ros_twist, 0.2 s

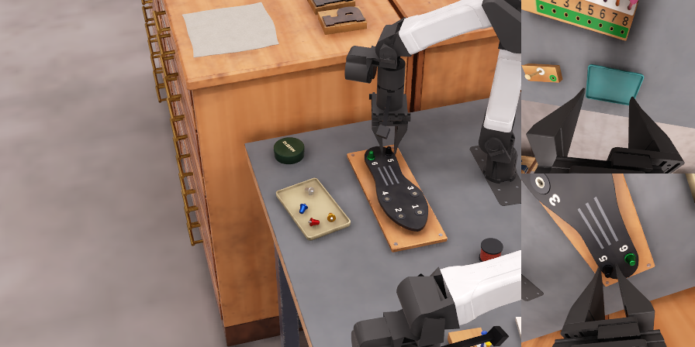R 289 -374 833, 0 1 -100, 97 -24 0, 25. L 396 294 889, 1 -4 -100, -4 100 -4, 75. Camera 725 1032 2048, -8 -75 -66, -99 16 -6

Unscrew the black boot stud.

right_twist: {linear: {x: -0.001, y: 0.002, z: 0.001}, angular: {x: 0.01, y: 0.02, z: -2.16}}
right_gripper: {position: 0.025}
left_twist: {linear: {x: 0.000, y: 0.000, z: 0.000}, angular: {x: 0.00, y: 0.00, z: 0.00}}
left_gripper: {position: 0.075}
